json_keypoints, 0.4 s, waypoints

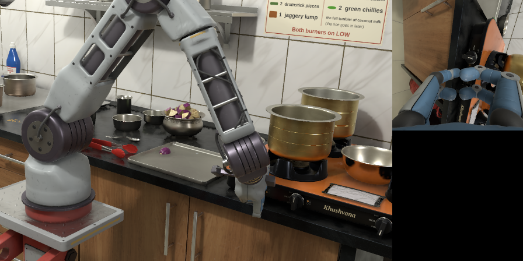R 547 -416 50, 74 19 -65, 62 17 76, 0, tips 0 -1 146, 18 12 109, -18 11 109, -18 -11 108. Camera -476 -845 509, 83 49 -27, 53 -85 6
{"arm": {"points": [458.1, -439.5, 127.9, 540.4, -417.9, 42.7, 552.9, -414.5, 58.0], "thumb": [0.1, -0.6, 146.4], "index": [18.4, 11.7, 108.9], "middle": [-18.4, 10.6, 108.7], "ring": [-18.4, -11.1, 108.1]}}

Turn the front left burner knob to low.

{"arm": {"points": [510.9, -429.3, 118.6, 593.3, -407.7, 33.5, 605.8, -404.4, 48.8], "thumb": [0.1, -0.1, 146.2], "index": [18.4, 11.3, 108.5], "middle": [-18.4, 10.8, 108.6], "ring": [-18.4, -10.8, 107.8]}}
